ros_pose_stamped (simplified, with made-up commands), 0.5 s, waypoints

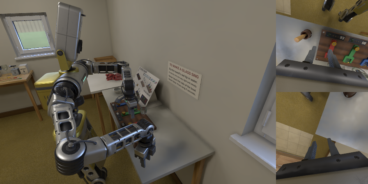R 399 -360 123, 0 0 -100, 65 76 0, 37. L 364 -57 186, 0 1 -100, -25 97 1, 40. Base. Camera 324 -833 746, 10 88 -46, 99 -14 -5
right_pose: {position: {x: 0.3995, y: -0.3602, z: 0.1226}, orientation: {x: -0.347, y: -0.938, z: -0.001, w: 0.001}}
right_gripper: {position: 0.0369}
left_pose: {position: {x: 0.3637, y: -0.0567, z: 0.1860}, orientation: {x: -0.126, y: 0.992, z: 0.003, w: 0.000}}
left_gripper: {position: 0.0399}
base: {forward: 0.0000, left: 0.0000, turn_left: 0.000}

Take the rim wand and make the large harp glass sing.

right_pose: {position: {x: 0.3995, y: -0.3603, z: 0.1226}, orientation: {x: -0.347, y: -0.938, z: -0.002, w: 0.002}}
left_pose: {position: {x: 0.3860, y: -0.1516, z: 0.1805}, orientation: {x: -0.124, y: 0.992, z: 0.000, w: 0.003}}
